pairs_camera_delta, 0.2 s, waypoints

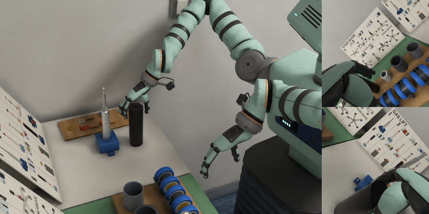R -86 21 1278, -3 83 56, -92 20 -34, 64, tips 13 0 105, 18 78 106, 4 77 106. L 145 141 900, -3 83 56, 87 -26 42, 81, tips 13 10 103, 18 -89 104, 3 -89 105. Base. Camera 873, 3 -83 -56

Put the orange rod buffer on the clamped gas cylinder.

R: position x=+1 y=-17 z=-11 rotation rx=+0.1 ry=-0.1 rz=+0.0 grip=-1 thumb thumb_x=+0 thumb_y=-1 thumb_z=+0 index index_x=+0 index_y=+0 index_z=+0 middle middle_x=+0 middle_y=+0 middle_z=+0 | L: position x=+0 y=+0 z=+0
